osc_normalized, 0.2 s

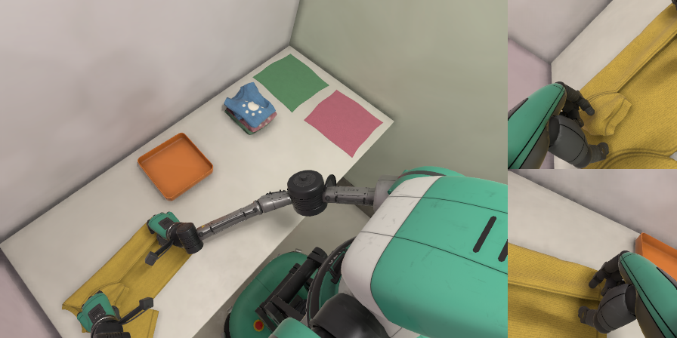R 529 222 31, 9 24 -97, 99 -9 7, 18, tips 15 24 124, 15 70 125, 6 43 74, -10 40 66, -21 39 59. L 459 438 34, 6 6 -100, -100 0 -6, 29, tips 15 -16 124, 15 -78 125, 7 -43 74, -10 -40 66, -21 -39 59. Base. Camera 204 251 992, 26 -39 -88, -72 -69 10

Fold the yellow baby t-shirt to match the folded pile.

[0.002, 0.003, -0.023, 0.000, 0.008, -0.006, 0.64, 0.000, 0.000, 0.000, 0.000, 0.000, 0.000, 0.000, 0.000, 0.000, 0.000, 0.000, 0.000, 0.000, 0.000, 0.000, 0.001, -0.002, -0.036, 0.000, 0.000, 0.000, 0.39, 0.000, 0.000, 0.000, 0.000, 0.000, 0.000, 0.000, 0.000, 0.000, 0.000, 0.000, 0.000, 0.000, 0.000, 0.000, 0.000, 0.000, 0.000]
